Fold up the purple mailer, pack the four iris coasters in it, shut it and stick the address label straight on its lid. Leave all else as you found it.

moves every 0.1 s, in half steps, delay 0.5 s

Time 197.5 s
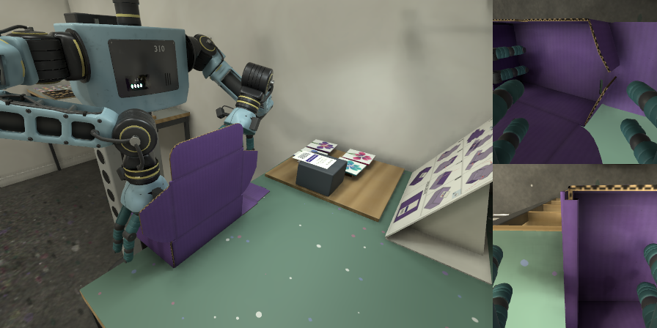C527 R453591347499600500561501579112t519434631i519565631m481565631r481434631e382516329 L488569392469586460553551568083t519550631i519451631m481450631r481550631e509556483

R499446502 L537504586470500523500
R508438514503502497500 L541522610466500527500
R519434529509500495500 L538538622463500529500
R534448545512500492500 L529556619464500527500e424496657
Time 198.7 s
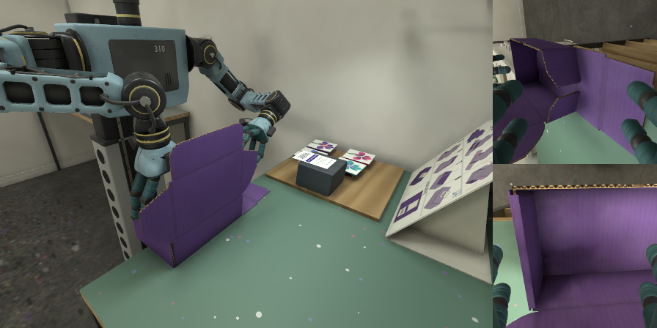C527 R462576360508599509561488578112t519434631i519566631m481566631r481434631e387513329 L498582424448553433533585542084t519550631i519450631m481450631r481550631e490559528

R544532562516500487500 L479508477
R533540547513500488500 L482502480
R522546532508500490500
R511548517505500493500
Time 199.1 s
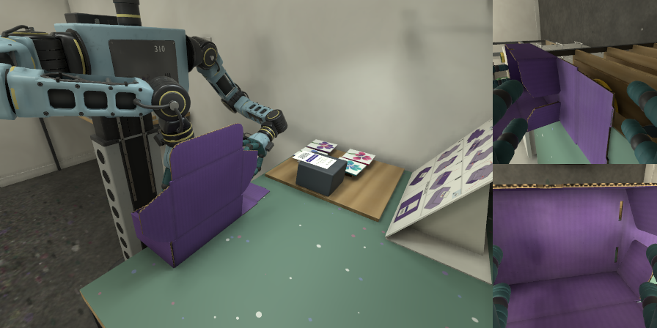C527 R473579374514597518560477577112t519434631i519566631m481566631r481434631e397515330 L496593426445547430529588537084t519550631i519450631m481450631r481550631e484562528

R502550505e501518503
R496546499
R493542495
R493528497
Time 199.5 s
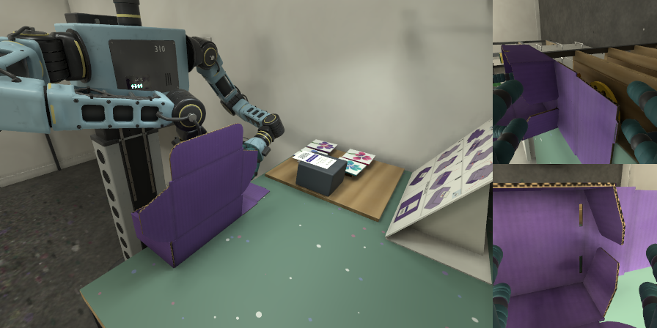C527 R480585382519595526558468575112t519434631i519566631m481566631r481434631e403520332 L493594422446547431529588537084t519550631i519450631m481450631r481550631e484563526

R494516498
hold
hold
hold
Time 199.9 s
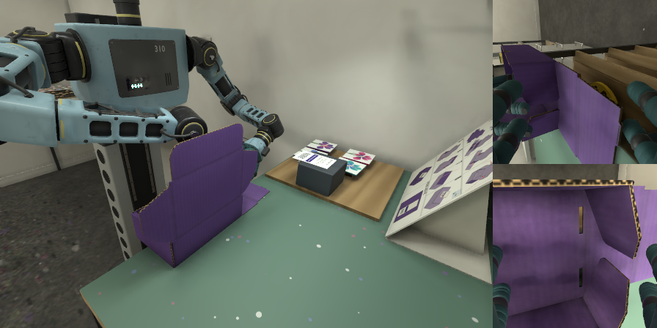C527 R481593383521594527558466574112t519434631i519566631m481566631r481434631e404523333 L493594422446547430529588537084t519550631i519450631m481450631r481550631e484563526

hold
hold
Rt500499499r500499499
L497498497
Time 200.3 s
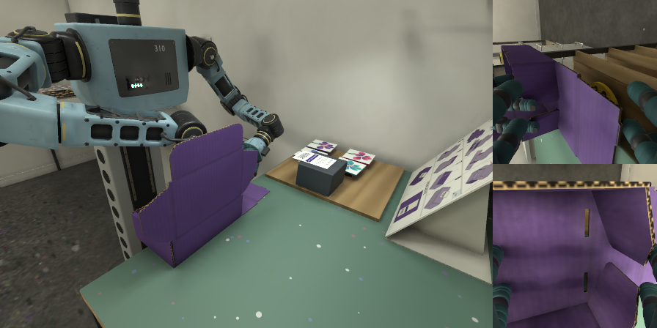C527 R480594383520595525558468575112t518434631i519566631m481566631r481434631e404524333 L493594422446547430529588537084t519550631i519450631m481450631r481550631e484563526

hold
Rt500498499
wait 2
Rr500498499 L492490493
L486480486
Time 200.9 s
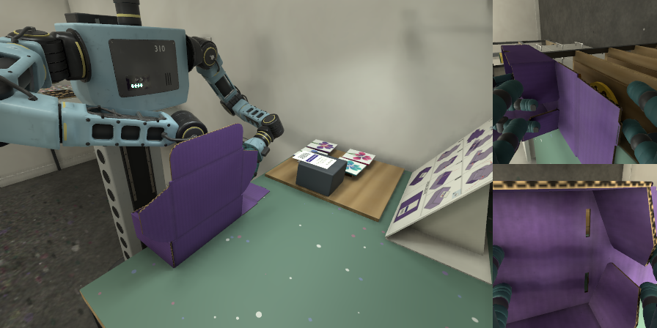C527 R480594383520595525558468575112t518435631i519566631m481566631r481435631e404524333 L493594422446547430529588537084t519550631i519450631m481450631r481550631e484564526

Rr500498500 L485468483
Rt500498500 L487458484
L488448487497500503500
L486444486493500506500r500499500
L482442480490500509500
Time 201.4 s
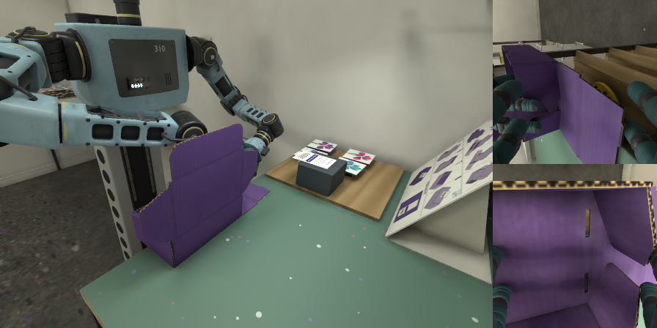C527 R480594383520595525558468575112t518434631i519566631m481566631r481434631e404524333 L492593421446547430529588537084t519550631i519450631m481450631r481550631e484564526

Rr500498499 L478444474487500510500
L474452466485500511500r500498500
Rt501498499 L470462462485500511500
L468472460486500509500r500495501
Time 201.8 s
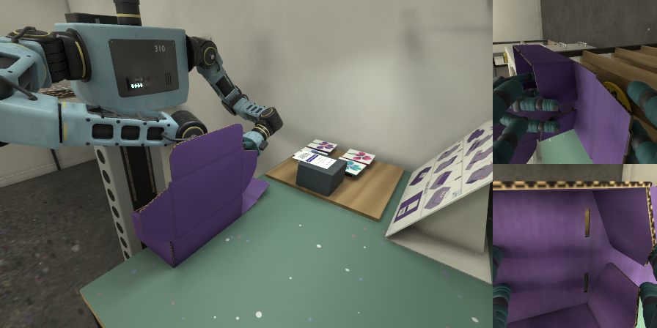C527 R480594383520595525558468575112t518434631i519566631m481566631r481434631e404524333 L491585419445546430528589536084t519550631i519450631m481450631r481551631e486563525

Rr500501500 L467482459488500508500
Rt501502501 L468492462491500507500r500494501
Rr500503501 L474500468491500505500r500495501
Rt500503502 L493506495r500495501
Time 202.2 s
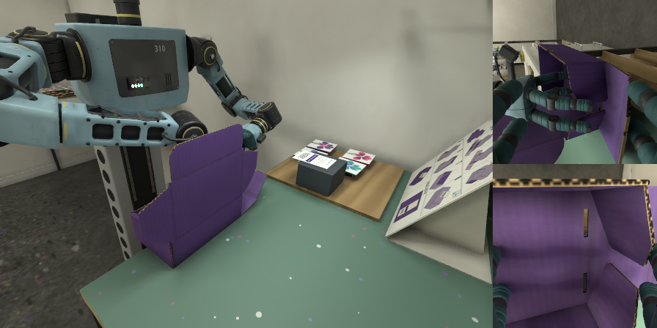C527 R480594383520595525558468575112t518432630i519566631m481566631r481432630e404524333 L487577414443537427523593529084t519550631i519450631m481450631r481554630e485565523

Rt500504502 L517512524
Rr500503502 L529528541
Rt500504501r500502501 L534544545
Rt500505501 L529562537499500502500r500499500
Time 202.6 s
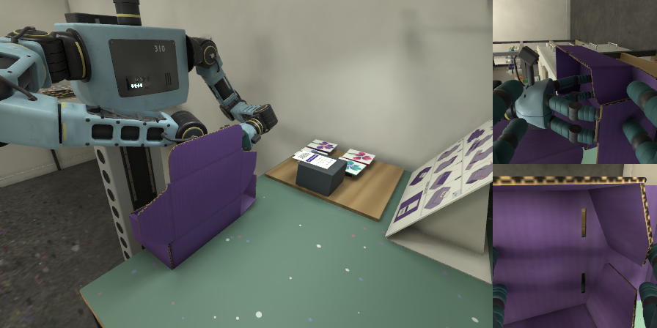C527 R480594383520595525558468575112t519431630i519566631m481566631r481432630e404524333 L482575408442531425519595524084t519550631i519450631m481450631r481550631e484568519

Rt500505502 L520574527497500503500
Rr500502501 L505576510r500501500
L494568493497500503500r500502500
Rt500504502 L481548477
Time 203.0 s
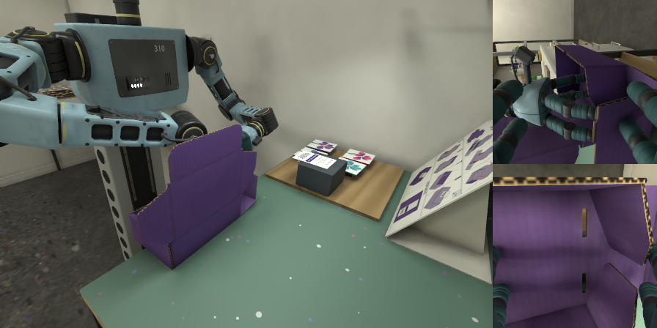C527 R480594382519595525558468575112t519432631i519566631m481566631r481433631e404523333 L486579413442529424518596523084t519550631i519450631m481450631r481548632e482567522

L474528468r500502500
Rt500505501 L471508465500500500500
L474498468
L483494478
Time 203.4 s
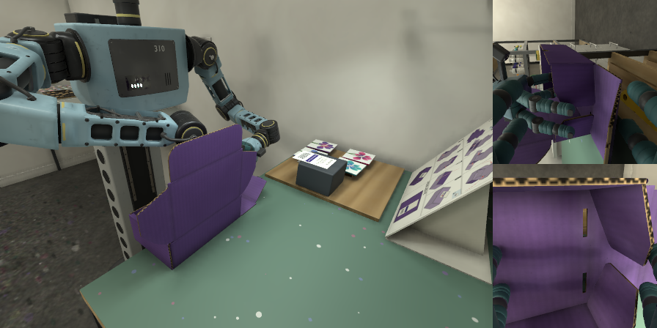C527 R480594382520595525558469575112t519433631i519566631m481566631r481434631e404523333 L488590415441526424516596521084t519550631i519450631m481450631r481548632e479569521

hold
L497498497
hold
hold
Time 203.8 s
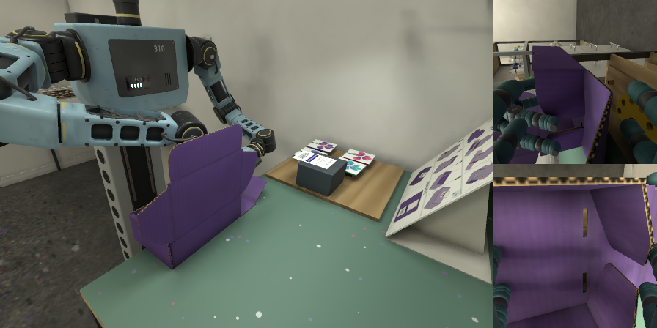C527 R480594382519595525558469575112t519434631i519566631m481566631r481434631e404523333 L484594410441525424516597520084t519550631i519450631m481450631r481549632e477572517

Rt501502501
Rr500502500
hold
Rt500501501 L499500502
Rr500502501
hold
Rr500499500
hold
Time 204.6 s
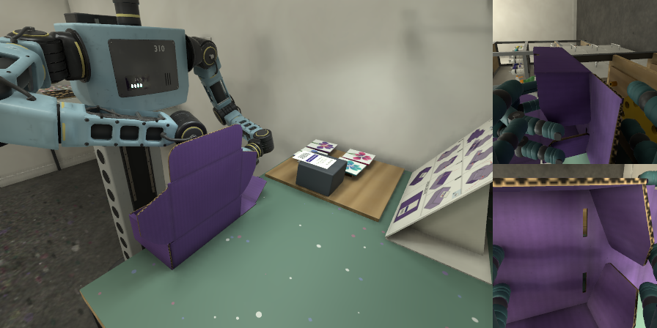C527 R480594382520595525558468575112t519435631i519566631m481566631r481434631e404523333 L483593409441526424516597520084t519550631i519450631m481450631r481549632e477572517

hold
Ri500498500m500499500
Ri500488504m500489503
hold
Ri500488503m500489503
Ri500490502m500490502
Ri500490502m500489502
Ri500490501m500489502
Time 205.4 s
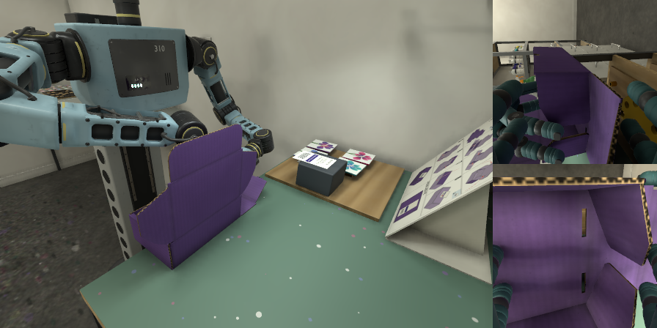C527 R480594383519595525558468575112t519434631i519564631m481564632r481435631e404523333 L483593409441526424516597520084t519550631i519450631m481450631r481549632e477572517

Ri500492501m500490501
hold
hold
Ri500505498m500505498
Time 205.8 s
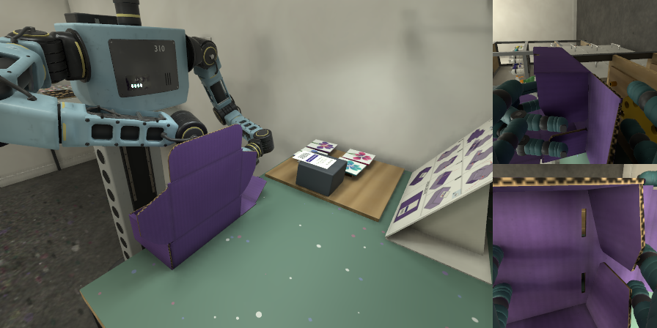C527 R480594383520595525558468575101t519434631i519551635m481552635r481435631e404523333 L483593409441526424516597520084t519550631i519450631m481450631r481549632e477572517

Ri500503498m500504498
Ri500503498
Ri500497499m500497499
Ri500495500m500495500
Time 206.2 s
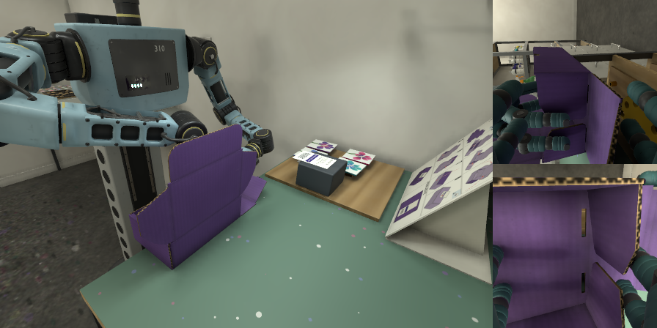C527 R480594383520595525558468575094t519434631i519545636m481543636r481435631e404523333 L483593409441526424516597520084t519550631i519450631m481450631r481549632e477572517

Ri500494500m500494500
Ri500494500m500494500
hold
hold
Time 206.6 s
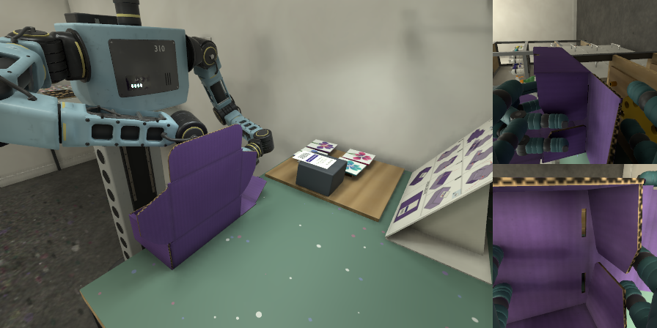C527 R480594383519595525558468575097t519434631i519547634m481547634r481435631e404523333 L483593409441526424516597520084t519550631i519450631m481450631r481549632e477572517

hold
Ri500496499m500496499
Rm500497499
Ri500496499
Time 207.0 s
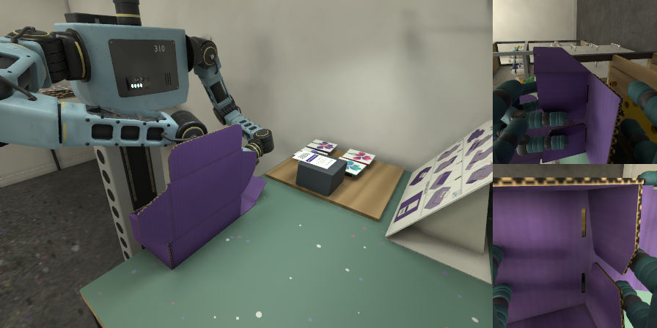C527 R480594383520595525558468575091t519434631i519542634m481541634r481435631e404523333 L483593409441526424516597520084t519550631i519450631m481450631r481549632e477572517

Ri500496499m500498499
Ri500496499m500498499
Ri500496499
hold
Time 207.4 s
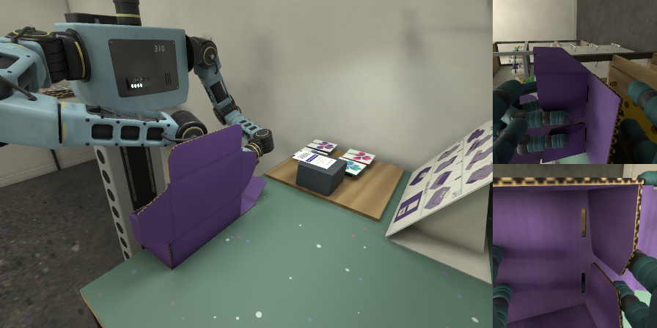C527 R480594383520595525558468575088t519434631i519539633m481538633r481435631e404523333 L483593409441526424516597520084t519550631i519450631m481450631r481549632e477572517

hold
hold
R498506499509502495500 L499486497
R496504499512502492500 L497472497
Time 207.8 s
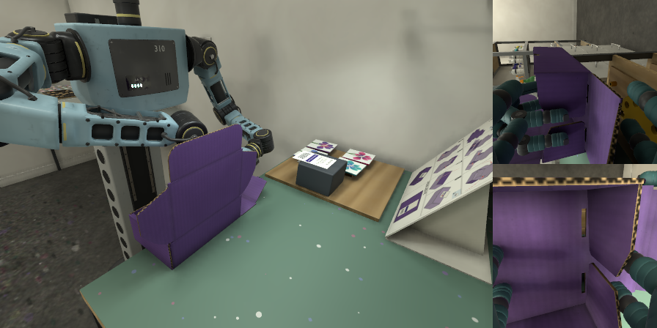C527 R480594383519595525558468575085t519434631i519535632m481536632r481435631e404523333 L483593409441526424516597520084t519550631i519450631m481450631r481549632e477572517

R495502496515500489500 L496458494
R495500496516500487500i500498499m500494499 L492450493
R495502496515500489500i500497498 L490446487r500499500
R494502498513500488500m500493498 L485446483
R495502496517500485500i500497498m500494498 L481450477r500497500
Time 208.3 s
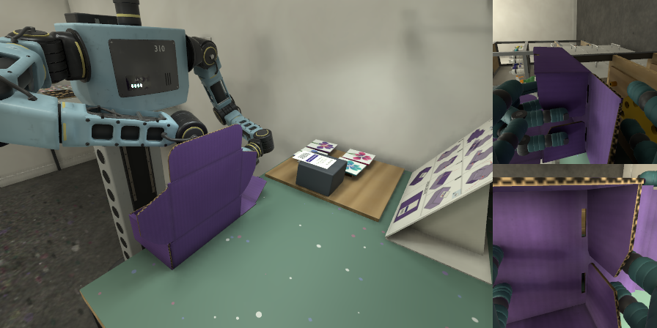C527 R480594383520595526558467575084t519434631i519534632m481536632r481435631e403524333 L483592409441526424516597520084t519550631i519450631m481450631r481550632e477572517

R491498494523500481500i500498500m500496499 L477454472r500496500
R488494491534500474500i500500501m500499500 L473460466r500495500
R485492488540500470500 L471468465r500494500
R489496489534500474500 L478480474r500494500
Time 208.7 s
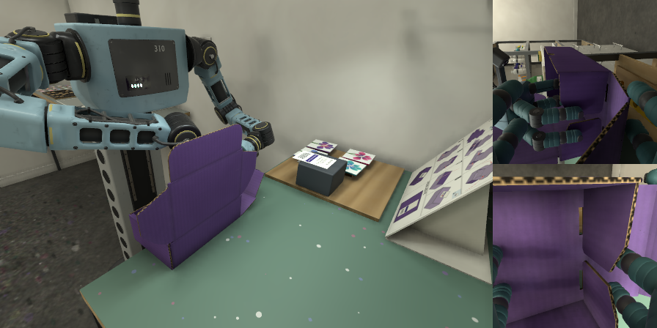C527 R480593382524592531557460572082t519434631i519532631m481532631r481435631e399524332 L482584407441526424516597521084t519550631i519450631m481450631r481553631e479571517

R492502493523500481500i500502501m500507501 L489488489r500494501
Rm500508501 L511496515501500498500r500494501
Ri500501500m500506501 L530500540503500497500
Rm500501500 L544508558506500496500
